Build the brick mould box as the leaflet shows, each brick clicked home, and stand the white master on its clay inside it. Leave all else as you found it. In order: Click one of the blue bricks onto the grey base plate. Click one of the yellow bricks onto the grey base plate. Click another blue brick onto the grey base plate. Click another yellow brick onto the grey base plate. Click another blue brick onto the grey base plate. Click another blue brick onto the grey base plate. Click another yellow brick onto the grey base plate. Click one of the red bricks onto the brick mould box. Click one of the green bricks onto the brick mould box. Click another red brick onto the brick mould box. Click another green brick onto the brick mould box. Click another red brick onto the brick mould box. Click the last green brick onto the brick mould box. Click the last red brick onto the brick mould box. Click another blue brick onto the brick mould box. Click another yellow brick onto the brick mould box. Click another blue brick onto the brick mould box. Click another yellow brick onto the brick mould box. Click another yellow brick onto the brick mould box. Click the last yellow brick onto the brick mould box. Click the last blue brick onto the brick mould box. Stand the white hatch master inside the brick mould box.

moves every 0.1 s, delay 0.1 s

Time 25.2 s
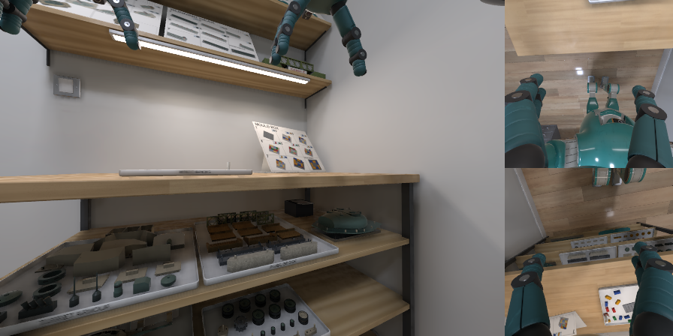C499 R528456315500600501404500471126t500425646i512574647m488574647e596429306 L437451308500600500596500529126t500575645i512426647m488426647e392427260 E484499

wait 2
R500501500 L500501500
Re502496499 Le498497499
Re503493498 Le497494498
Re504491498 Le497492497
Re504491498 Le497492497
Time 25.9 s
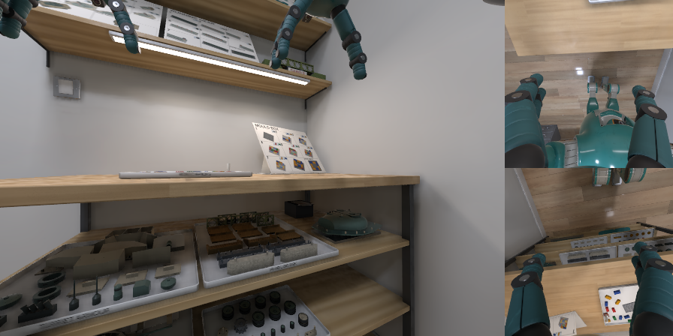C499 R528458315500600501404500471126t500425646i512574647m488574647e597428305 L437453308500600500596500529126t500575645i512426647m488426647e391426259 E484499

Re504489498 L500501501e497490497
R500501500e504488498 Le496489497
Re505487497 Le496488496
Re504487497 Le496488496
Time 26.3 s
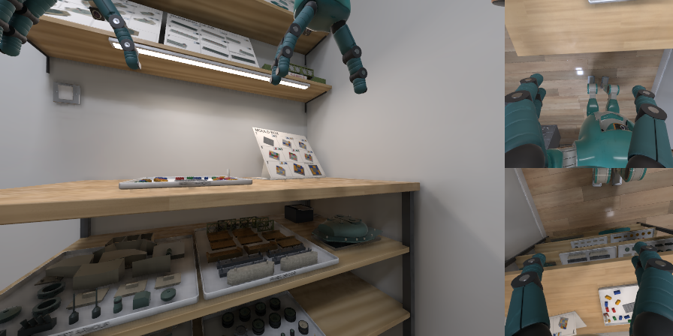C499 R525465311500600501404500473126t500425646i512574647m488574647e596429299 L434459306500600500596500527126t500575645i512426647m488426647e386428256 E484499

Re504487498 Le496488497
Re504485498 Le496487497
Re504484497 Le497485497
Re504484497 Le497486497
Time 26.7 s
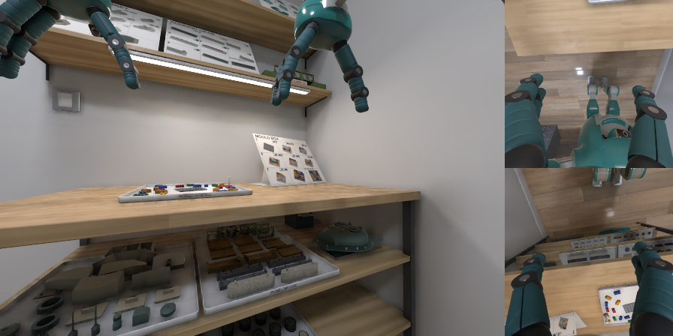C500 R527471312500600501404500472126t500425646i512574647m488574647e599429300 L436466306500600500596501528126t500575645i512426647m488426647e387429254 E484499

Re503484498 Le497486497
R500500500e503483498 L500500501e498484497
Re503482497 Le498483497
Re502484497 L500500500e499486497
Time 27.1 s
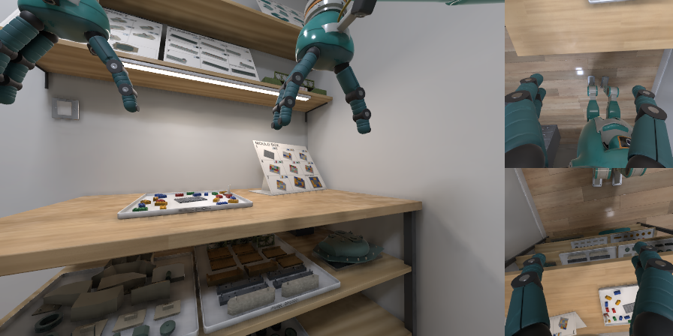C500 R529482316500600501404500472126t500425646i512574647m488574647e602432303 L438476311500600499596501528126t500575645i512426647m488426647e388432258 E484499

R500500499e501486498 Le499488497
Re501489498 Le499490498
R500498500e501490498 Le500491498
Re501493499 L500499500e500494499
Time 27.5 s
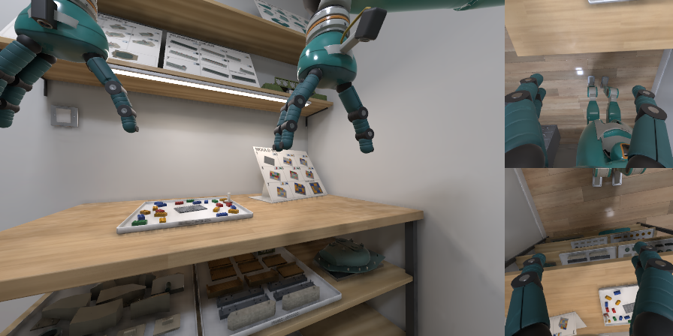C500 R528490314500600501404500472126t500425646i512574647m488574647e602435299 L436485308500600499596501528126t500575645i512426647m488426647e386436254 E484499

Le500495499
hold
hold
hold
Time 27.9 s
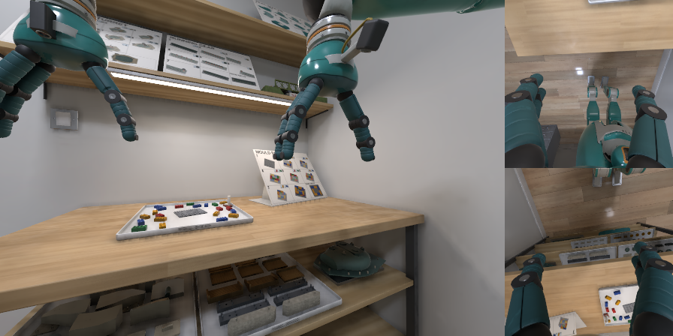C500 R529496312500600501404500473126t500425646i512574647m488574647e602439297 L437490307500600499596500527126t500575645i512426647m488426647e386440253 E484499

hold
B501500503
B505498513
B510496529
B516494544
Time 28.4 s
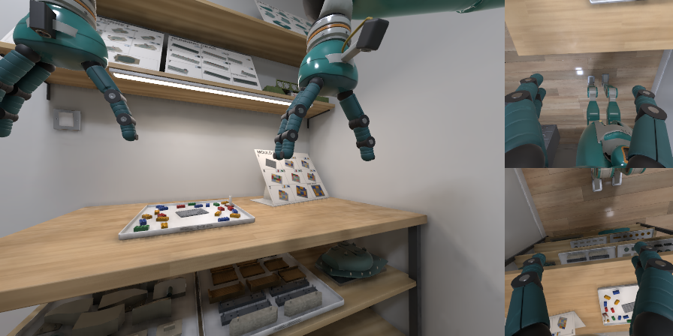C500 R527495313500600501404500471126t500425646i512574647m488574647e599439302 L435490306500600500596500529126t500575645i512426647m488426647e385440251 E484499

B520493556
B523492564
B525491569
B525491569
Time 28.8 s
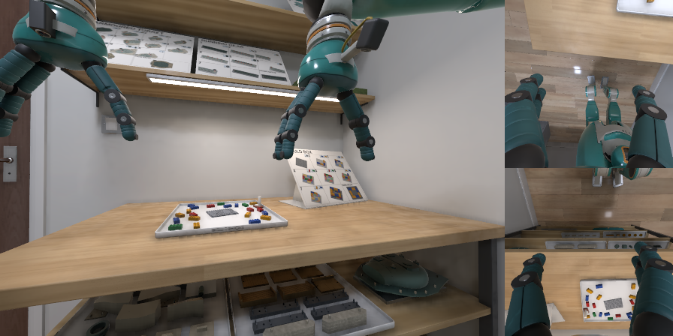C500 R524495318500600501405500469126t500425646i512574647m488574647e595440310 L432490309500600500595500531126t500575645i512426647m488426647e383440251 E484499

B523492565
B520493556
B516495545
B511496531
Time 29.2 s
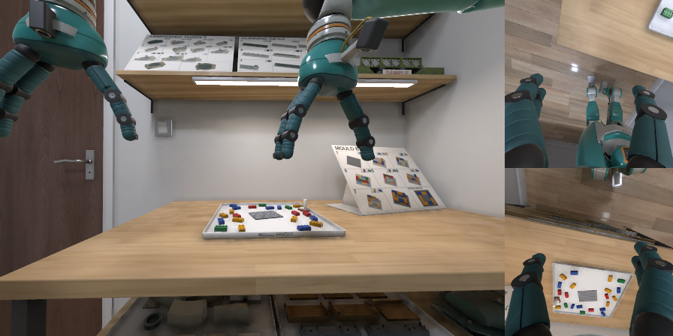C500 R523493315500600501405500468126t500425646i512574647m488574647e596437305 L432488306500600500595500532126t500575645i512426647m488426647e384438248 E484499

B505498516
B502498509
B504495516
B509491533
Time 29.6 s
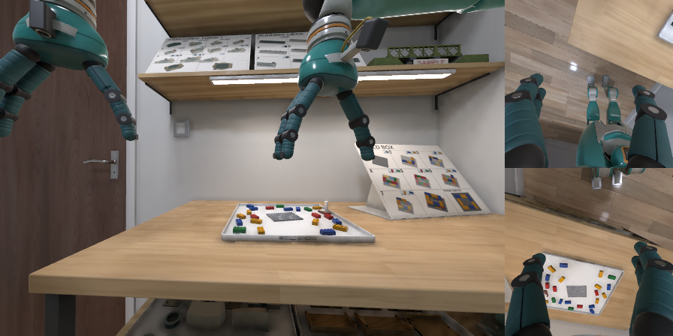C500 R527491307500600501404500471126t500425646i512574647m488574647e600435295 L435486301500600500596500528126t500575645i512426647m488426647e385436245 E484499

B513487548
B516483559
B518481566
B519481569
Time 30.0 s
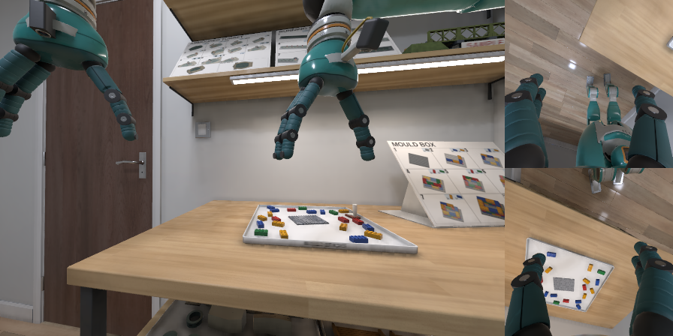C500 R523493318500600501406500467126t500425646i512574647m488574647e595437311 L432487308500600500594500533126t500575645i512426647m488426647e384438249 E484499

B519482569
B518483564
B515485555
B511488543
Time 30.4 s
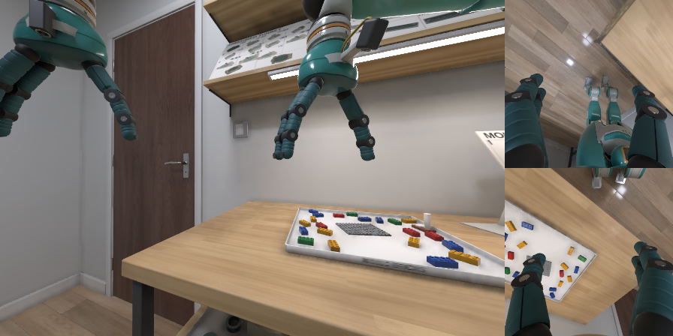C499 R528490313500600501405500468126t500425646i512574647m488574647e600434304 L436484304500600500595500532126t500575645i512426647m488426647e388434246 E484499

B507492528
B503497512
hold
hold
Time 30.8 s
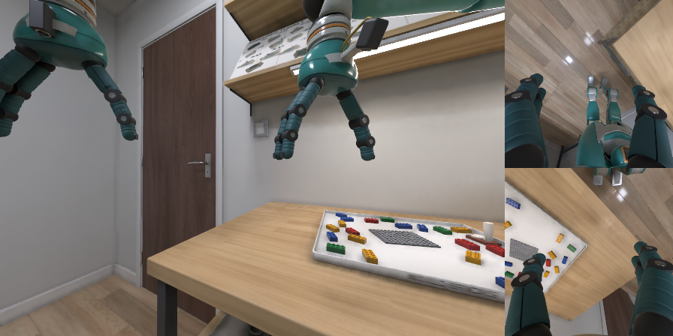C499 R527495312500600501404500472126t500425646i512574647m488574647e601439298 L436489307500600500596500528126t500575645i512426647m488426647e385439252 E484499

hold
hold
hold
hold
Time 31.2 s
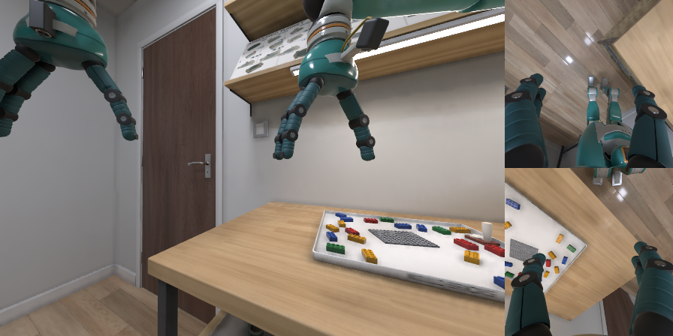C499 R527495312500600501404500472126t500425646i512574647m488574647e601439298 L436489307500600500596500528126t500575645i512426647m488426647e386439253 E484499

hold
R502500501500501500500t500507500i500493500m500493500
R505500504500503500500t500512500i500488500m500488500
R512501510501507500500t500511500i500489500m500489500
R519501515502511500500t500509499i500490499m500490499
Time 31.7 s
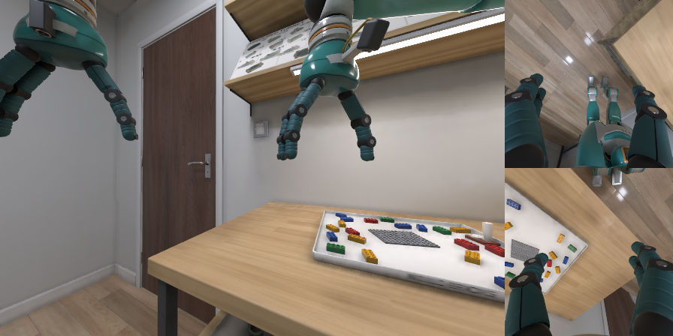C499 R529494314500600501403500475114t500434646i512565647m488565647e603440297 L436489307500600500596500528126t500575645i512426647m488426647e386439252 E484499

R527501519502514500500t500507500i500489500m500489500
R532501521503516500500t500506500i500489500m500489500
R534501520503517500500t500506500i500488500m500488500
R536501518503518500500t500507500i500489500m500489500
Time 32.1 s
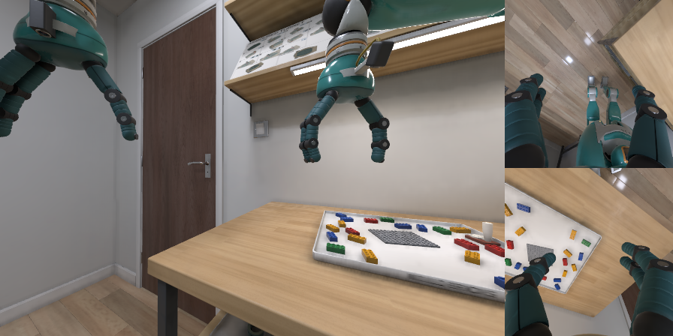C499 R541495322500600505400500497093t500443646i512552647m488552647e612444291 L436489307500600500596500528126t500575645i512426647m488426647e386439252 E484499

R538501517503518500500t500507500i500489500m500489500
R540501515503518499500t500508500i500488500m500488500
R542501513503517499500t500508500i500488500m500488500
R541501511503517500500t500509500i500488500m500488500
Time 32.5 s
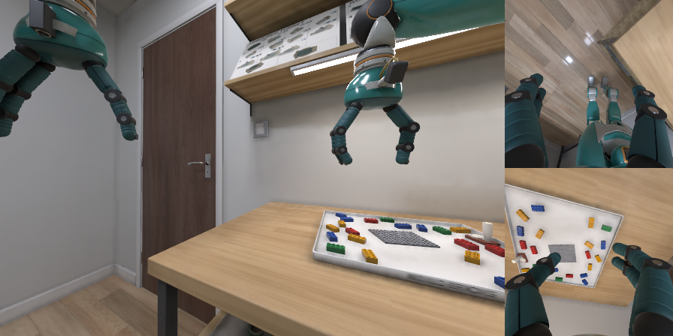C499 R558496329502600508403500524071t500451646i512539647m488539647e620449283 L436489307500600500596500528126t500575645i512426647m488426647e386439252 E484499

R538501508503515500500t500509500i500488500m500488500
R531501505502512499500t500509500i500488500m500488500
R521500503501508499500t500512500i500488500m500488500
R510500501501504500500t500512500i500494500m500494500
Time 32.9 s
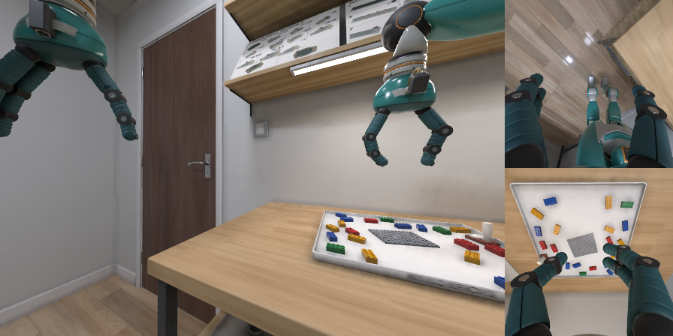C499 R574496332504599511410499544047t500462646i512525647m488525647e626452275 L436489307500600500596500528126t500575645i512426647m488426647e385439252 E484499

R504500500t500512500i500495500m500495500
R501500500500501499500t500513500
Rt500506498i500494498m500494498
R499500500500500500500t500503500i500499500m500499500
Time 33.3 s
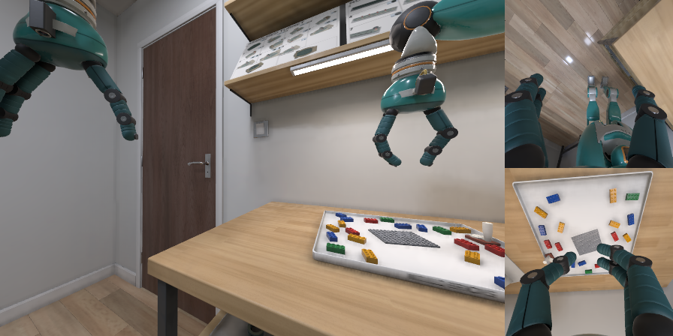C499 R575496332505599511411499546025t500476646i512519647m488519647e626452275 L436489307500600500596500528126t500575645i512426647m488426647e386439252 E484499

Rt500505498i500497499m500497499 E498500
Rt500512497i500493498m500493498 E481500
Rt500519493i500487495m500487495 E452501
Rt500517493i500488495m500488495 E422501
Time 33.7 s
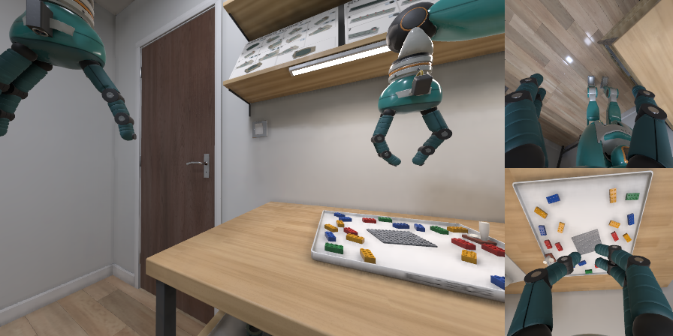C499 R575496333504599511411499545012t500485643i512513645m488513645e626452276 L435489306500600500596500528126t500575645i512426647m488426647e385439252 E482499

Rt500512495i500492497m500492497 E404502
Rt500505498i500497499m500497499 E406502
E429501
hold
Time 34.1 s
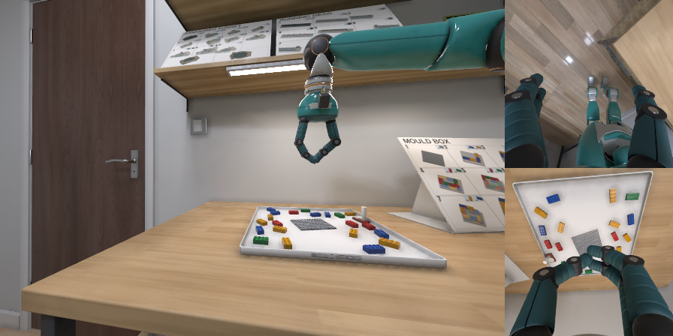C500 R537494353500599512401499514000t500497639i512506642m488506642e603451315 L413488283500600499582500558126t500575645i512426647m488426647e384438215 E460500

Rt500502499
hold
hold
hold
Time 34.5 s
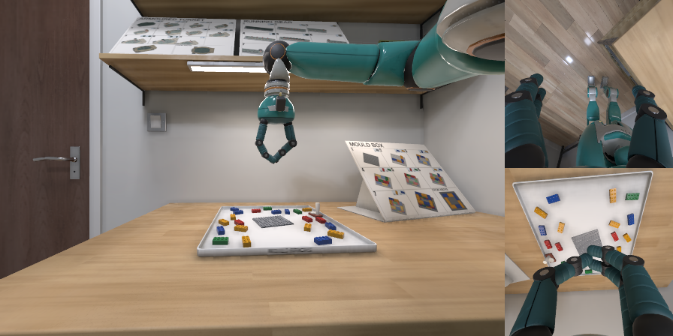C500 R511490359498599512400499496000t500497639i512506642m488506642e584447334 L403484267500600499570500572126t500575645i512426647m488426647e386434195 E454500

hold
hold
Rt500484507i500513505m500513505
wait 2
Ri500505501m500505501
Rt500498500
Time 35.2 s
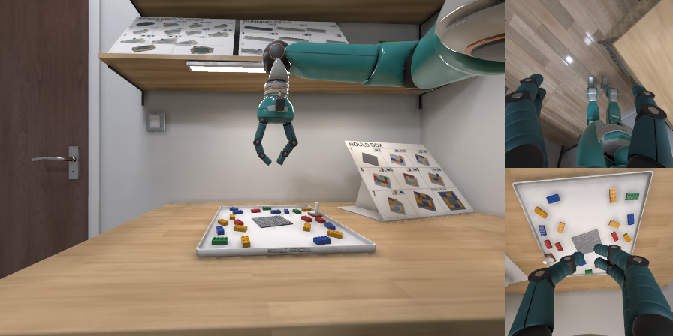C500 R511490359498599512400499496019t500482646i512517647m488517647e584447334 L403484267500600499569500572126t500575645i512426647m488426647e386434195 E454500

hold
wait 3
R501503504500503500500
R502508509499507500500
R503518521498516500500
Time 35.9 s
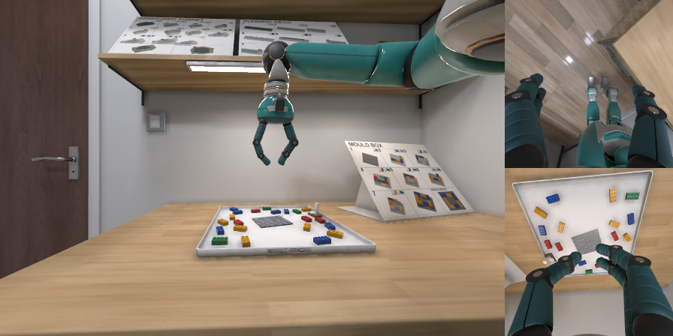C500 R511491360498599512400499499021t500481645i512518647m488518647e583447334 L403484267500600500569500572126t500575645i512426647m488426647e386434195 E454500

R504528533497526500500
R506536542496534500500
R507540547496539501500
R508542549497540502500e481502511
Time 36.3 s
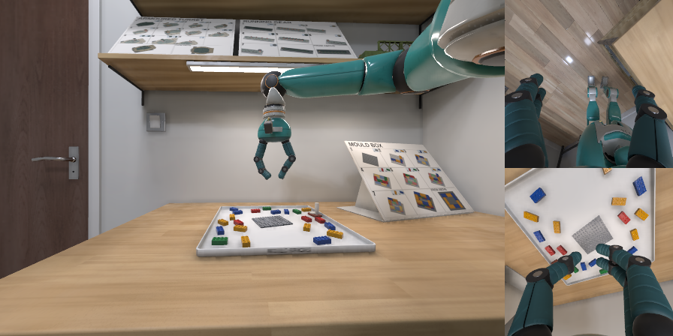C500 R513504375502600506408500540021t500481645i512518647m488518647e578448338 L403484267500600500569500572126t500575645i512426647m488426647e386434195 E454500

R508541549498540503500e477501512
R507537545498536503500
R507532539499531502500
R505522526500521502500
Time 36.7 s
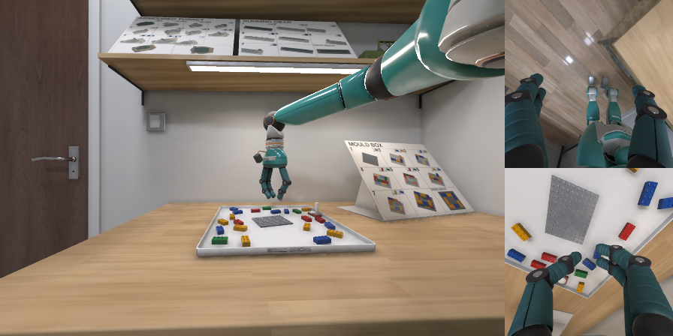C500 R517521395501600500444501583021t500481645i512518647m488518647e567449344 L403483267500600499569500572126t500575645i512426647m488426647e386434195 E454500

R502511513500511501500
R500504505501504501500
hold
R500500500
